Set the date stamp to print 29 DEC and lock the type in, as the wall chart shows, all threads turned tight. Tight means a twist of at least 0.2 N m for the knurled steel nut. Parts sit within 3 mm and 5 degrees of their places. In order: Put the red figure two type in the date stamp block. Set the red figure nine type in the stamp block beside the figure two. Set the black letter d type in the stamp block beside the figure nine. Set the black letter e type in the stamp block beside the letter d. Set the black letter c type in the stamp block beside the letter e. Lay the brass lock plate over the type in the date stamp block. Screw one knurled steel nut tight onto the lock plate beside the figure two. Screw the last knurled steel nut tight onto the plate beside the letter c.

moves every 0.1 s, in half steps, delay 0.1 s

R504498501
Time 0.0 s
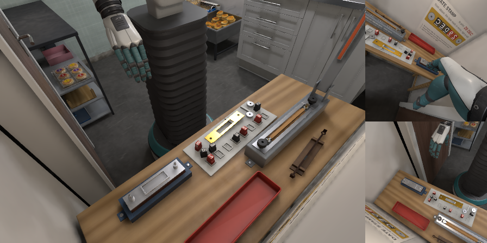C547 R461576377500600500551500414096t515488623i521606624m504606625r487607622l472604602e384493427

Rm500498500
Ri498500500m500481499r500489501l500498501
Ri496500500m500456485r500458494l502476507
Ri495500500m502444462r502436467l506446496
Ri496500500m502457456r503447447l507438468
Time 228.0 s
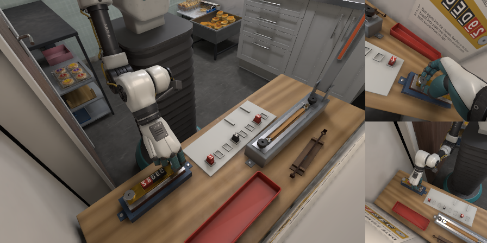C547 R483619323502600496553495415016t513533623i525566625m507561625r490543556l478542551e434605408

hold
Rt515535482i496482493
Rt508519493i498491497m499491496
Rt499500500i501500500m500499500
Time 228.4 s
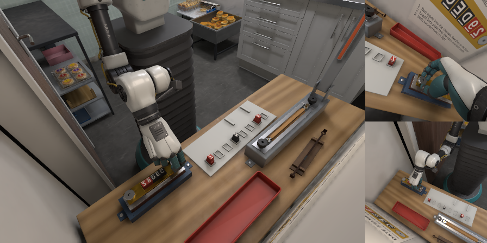C547 R483619323502600496553496415016t513533623i525566625m507561625r490543556l478542551e434605408

Rt500498500i501502500m500502500
Rt500496500i500504500m500504500
Rt502489500i500511500m500511499r500499502l500499501
Rt503481500i499515500m500519499r500496503l501497503
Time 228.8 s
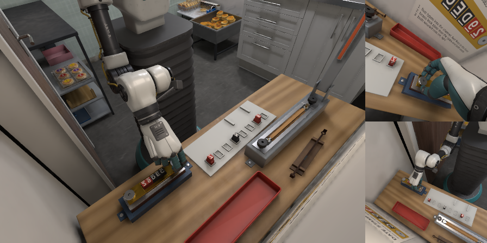C547 R484619323502600496553495415023t512529624i525569625m507565625r490543556l478542551e434605408

Rt503484500i499509500r500499505l500499504
Rt502492500m500508500r500499504l500499503
Rt500499501m500500501r500500507l500501504
Rr500499505l501499505
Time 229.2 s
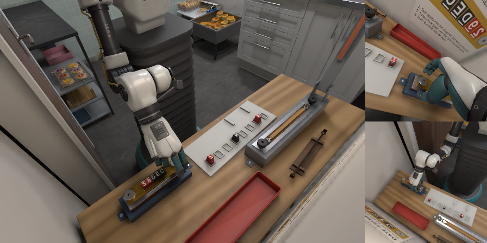C547 R484619323502600496553495415053t515513624i524580625m507581625r490541561l478540555e434605408

R500482502r500500504
R500458502t500501500r500500502
R500434502500502500500
R498422502
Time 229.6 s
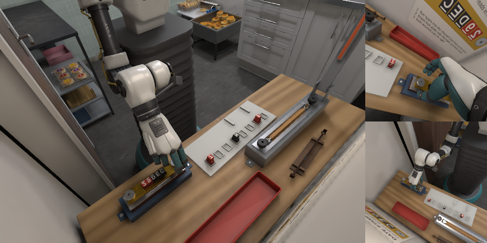C547 R484614323502600496552496415051t515514625i524580625m507579625r490540566l479539559e435605406

R487420506502508500500
R466424513504518501500
R448444520505528503500
R443468523505530503500
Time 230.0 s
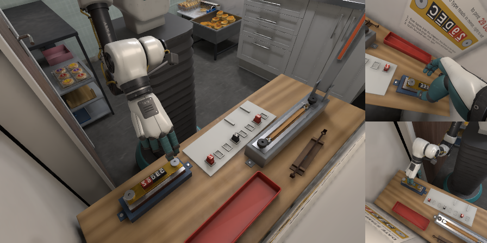C547 R479599324502600498545497411050t515514625i524580625m507579625r490540566l479539559e436602400

R454488519505524503500
R477496511502512502500
hold
hold
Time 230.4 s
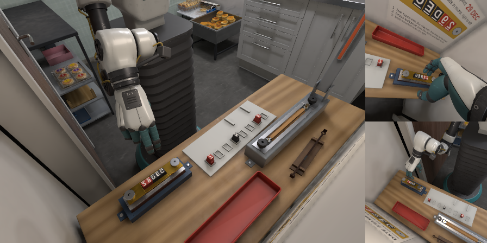C547 R471597327500600500532500405050t515514625i524580625m507579625r490540566l479539559e433602400

hold
hold
hold
hold
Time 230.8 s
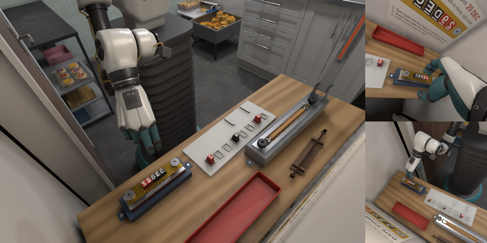C547 R471597327500600500532500405050t515514625i524580625m507579625r490540566l479539559e433602400

hold
hold
hold
hold
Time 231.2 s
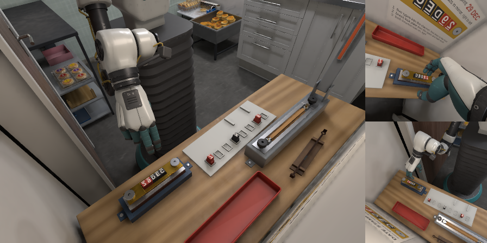C547 R471597327500600500532500405050t515514625i524580625m507579625r490540566l479539559e433602400

hold
hold
hold
hold
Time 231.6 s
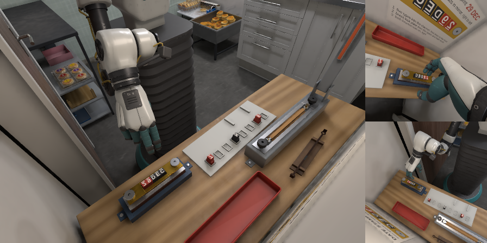C547 R471597327500600500532500405050t515514625i524580625m507579625r490540566l479539559e433602400

done
